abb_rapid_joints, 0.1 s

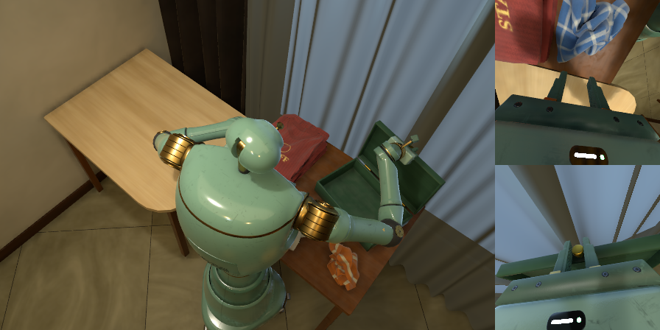R joints 40 47 -34 95 29 -80 82, 619 -433 338, 78 -40 -48, -46 -89 0, 21. L joints 27 40 -46 122 95 -131 6, 330 200 176, -1 0 -100, -99 15 1, 39. Torso joints 453. Base. Camera -495 -286 1615, 48 25 -84, 49 -87 2
T_ROB_R: MoveAbsJ [40.1,47.0,-34.3,95.4,29.0,-79.6,82.2], vmax, fine, tool0;
T_ROB_R: g_MoveTo 21.2;
T_ROB_L: MoveAbsJ [26.8,40.4,-46.5,122.3,94.9,-131.4,6.3], vmax, fine, tool0;
T_ROB_L: g_MoveTo 39.2;
Set_torso [453.2];
Set_base [0.0,0.0,0.0];

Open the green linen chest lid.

T_ROB_R: MoveAbsJ [39.8,47.0,-34.3,95.8,29.0,-79.8,82.4], vmax, fine, tool0;
T_ROB_R: g_MoveTo 18.6;
T_ROB_L: MoveAbsJ [26.7,40.5,-46.5,122.3,94.8,-131.4,6.2], vmax, fine, tool0;
Set_base [-0.1,0.1,0.0];
